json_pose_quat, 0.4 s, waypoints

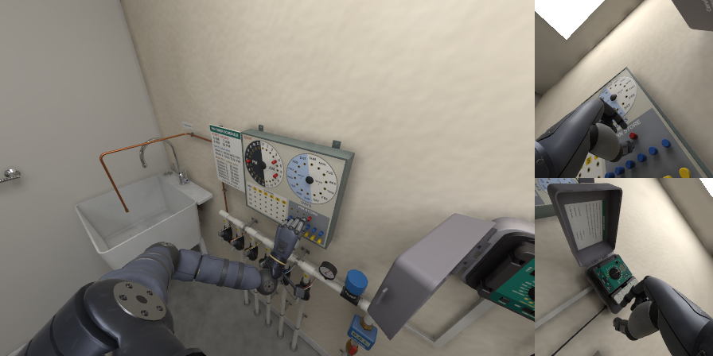R 384 -310 1083, 94 -13 -32, 35 32 88, 11, tips 15 28 125, 16 64 125, 6 44 75, -10 40 66, -21 39 60. L 566 242 1093, 100 -1 0, 0 0 -100, 11, tips 15 -28 125, 15 -65 125, 6 -44 74, -10 -40 66, -22 -39 60. Base. Head 38 30. Camera 121 56 1551, 68 53 -51, 62 -78 0
{"right": {"position": [0.384, -0.310, 1.083], "rotation": [0.500, 0.504, 0.638, 0.297], "gripper": 0.011, "thumb": [0.015, 0.028, 0.125], "index": [0.016, 0.064, 0.125], "middle": [0.006, 0.044, 0.075], "ring": [-0.010, 0.040, 0.066], "little": [-0.021, 0.039, 0.060]}, "left": {"position": [0.566, 0.242, 1.093], "rotation": [0.498, -0.498, 0.502, -0.502], "gripper": 0.011, "thumb": [0.015, -0.028, 0.125], "index": [0.015, -0.065, 0.125], "middle": [0.006, -0.044, 0.074], "ring": [-0.010, -0.040, 0.066], "little": [-0.022, -0.039, 0.060]}, "base": [0.000, 0.000, 0.000], "head": [0.668, 0.531]}

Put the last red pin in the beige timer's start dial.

{"right": {"thumb": [0.016, 0.029, 0.124], "index": [0.015, 0.065, 0.125], "ring": [-0.010, 0.040, 0.067], "little": [-0.021, 0.040, 0.059]}, "left": {"position": [0.587, 0.241, 1.093], "gripper": 0.005, "thumb": [0.015, -0.034, 0.125], "index": [0.015, -0.061, 0.125], "little": [-0.021, -0.039, 0.060]}}
